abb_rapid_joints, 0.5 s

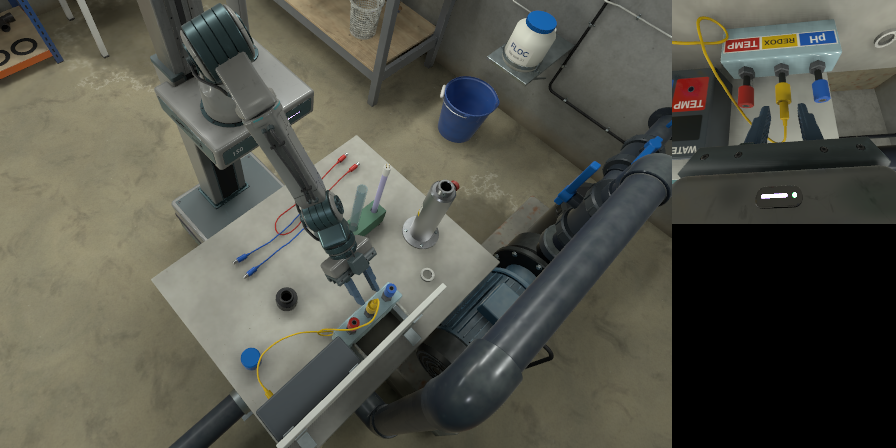R joints 32 40 25 106 21 -8 -41, 706 -110 962, 71 0 -71, 0 100 0, 36. Torso joints 553. Base. Camera 834 -416 1867, -29 36 -88, 68 73 7
MoveAbsJ [31.6,40.5,24.9,105.9,21.4,-7.9,-41.1], vmax, fine, tool0;
g_MoveTo 36.4;
Set_torso [553.0];
Set_base [0.0,0.0,0.0];

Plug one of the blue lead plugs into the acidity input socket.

MoveAbsJ [25.8,33.4,14.2,111.9,16.8,1.4,-46.4], vmax, fine, tool0;
